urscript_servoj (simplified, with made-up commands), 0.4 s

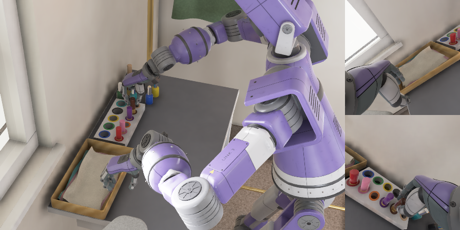R joints 74 50 -79 94 36 -53 59, 550 -223 80, 1 1 -100, 100 0 1, 12, tips 15 32 124, 25 59 126, 6 59 125, -10 43 56. L joints 75 65 -84 124 29 -63 74, 441 215 118, 1 0 -100, -100 0 -1, 42, tips 15 -18 124, 21 -75 125, 4 -75 125, -12 -76 122. Torso joints 495. Base. Camera 66 1254 1281, 17 -76 -63, -97 -25 4
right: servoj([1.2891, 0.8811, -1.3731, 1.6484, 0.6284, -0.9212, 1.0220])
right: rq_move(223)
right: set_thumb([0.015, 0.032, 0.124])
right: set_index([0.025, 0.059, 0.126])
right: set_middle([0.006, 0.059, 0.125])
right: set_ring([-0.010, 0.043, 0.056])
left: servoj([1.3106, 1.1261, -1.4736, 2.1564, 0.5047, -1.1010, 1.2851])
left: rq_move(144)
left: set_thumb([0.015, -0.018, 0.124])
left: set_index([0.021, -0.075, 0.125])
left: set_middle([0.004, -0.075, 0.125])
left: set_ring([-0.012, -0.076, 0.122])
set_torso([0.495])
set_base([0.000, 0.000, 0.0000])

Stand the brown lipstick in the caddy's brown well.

right: servoj([1.2494, 0.8898, -1.3650, 1.6437, 0.5790, -0.8651, 1.0560])
right: rq_move(255)
right: set_thumb([0.017, 0.043, 0.121])
right: set_index([0.023, 0.052, 0.124])
right: set_middle([0.006, 0.056, 0.124])
left: set_thumb([0.015, -0.018, 0.125])
left: set_index([0.021, -0.075, 0.126])
left: set_ring([-0.012, -0.075, 0.122])
set_base([0.000, 0.000, -0.0001])
